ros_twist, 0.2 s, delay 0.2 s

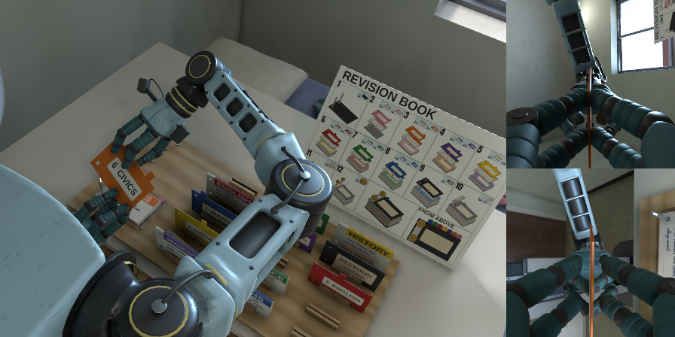R 368 59 208, -66 41 -63, 68 -3 -74, 15, tips 19 -14 130, 19 17 130, -19 15 131, -19 -15 131. L 306 35 152, 66 -42 62, 67 -3 -74, 0, tips 19 4 130, 19 -7 130, -19 -7 130, -19 5 130. Base. Camera -67 -373 897, 60 24 -77, 47 -88 9

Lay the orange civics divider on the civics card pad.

right_twist: {linear: {x: 0.056, y: -0.058, z: 0.052}, angular: {x: -0.07, y: -0.13, z: 0.02}}
right_gripper: {position: 0.016}
right_thumb: {thumb_x: 0.000, thumb_y: 0.000, thumb_z: 0.000}
right_index: {index_x: 0.000, index_y: 0.000, index_z: 0.000}
right_middle: {middle_x: 0.000, middle_y: 0.000, middle_z: 0.000}
right_ring: {ring_x: 0.000, ring_y: 0.000, ring_z: 0.000}
left_twist: {linear: {x: 0.003, y: 0.004, z: -0.004}, angular: {x: -0.02, y: 0.03, z: 0.02}}
left_gripper: {position: 0.000}
left_thumb: {thumb_x: 0.000, thumb_y: 0.000, thumb_z: 0.000}
left_index: {index_x: 0.000, index_y: 0.000, index_z: 0.000}
left_middle: {middle_x: 0.000, middle_y: 0.000, middle_z: 0.000}
left_ring: {ring_x: 0.000, ring_y: 0.000, ring_z: 0.000}
cmd_vel: {linear: {x: 0.000, y: 0.000}, angular: {z: 0.00}}
